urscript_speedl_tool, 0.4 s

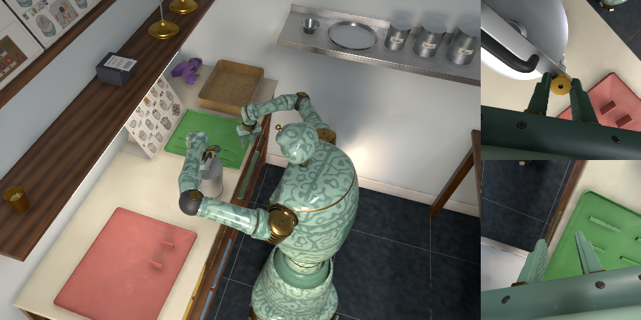R 89 1432 1354, 0 100 -1, -94 -1 -33, 38. L -128 1352 1092, -1 100 -1, 16 -1 -99, 26. Base. Camera 1556, 3 75 66, 100 -4 0

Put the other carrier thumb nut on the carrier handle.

speedl(in_tool([0.045, 0.168, -0.153, 0.02, -0.01, 0.00]), a=5) # right
rq_move(166) # right
speedl(in_tool([0.000, 0.000, 0.005, 0.00, 0.00, 0.00]), a=5) # left
rq_move(255) # left
set_base([0.000, 0.000, 0.000])
